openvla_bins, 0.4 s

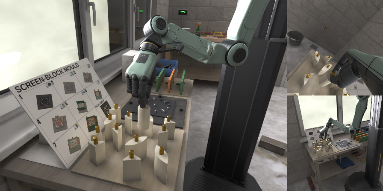R -1 21 646, -4 93 37, -42 32 -85, 0, tips 19 42 149, 22 68 150, 8 53 77, -14 51 68. Base. Camera 466, 2 -92 -40

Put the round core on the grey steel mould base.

138 84 162 126 146 135 1 129 132 126 129 123 125 128 128 127 128 128 127 128 128 128
